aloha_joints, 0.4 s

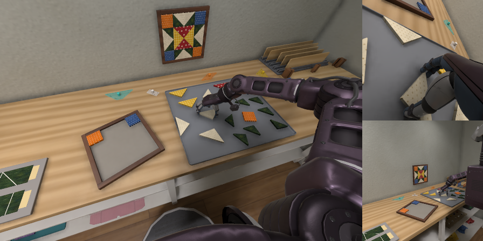R joints 90 64 -113 88 122 -38 -53, 503 -268 18, 0 0 -100, 54 84 0, 68, tips 13 -2 105, 20 80 106, 5 78 106, -8 34 56, -18 33 50. Torso joints 622. Base. Head -17 52. Camera 123 -25 517, 59 -18 -78, -29 -96 0
[1.565, 1.112, -1.975, 1.539, 2.130, -0.671, -0.920, 0.84, 0.013, -0.002, 0.105, 0.020, 0.080, 0.106, 0.005, 0.078, 0.106, -0.008, 0.034, 0.056, -0.018, 0.033, 0.050, 0.622, 0.000, 0.000, 0.000, -0.299, 0.900]

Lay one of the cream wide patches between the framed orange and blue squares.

[1.615, 1.131, -1.964, 1.566, 2.105, -0.718, -0.873, 0.79, 0.013, 0.001, 0.105, 0.019, 0.078, 0.106, 0.006, 0.075, 0.105, -0.008, 0.035, 0.052, -0.018, 0.034, 0.048, 0.622, 0.000, 0.000, 0.000, -0.299, 0.900]
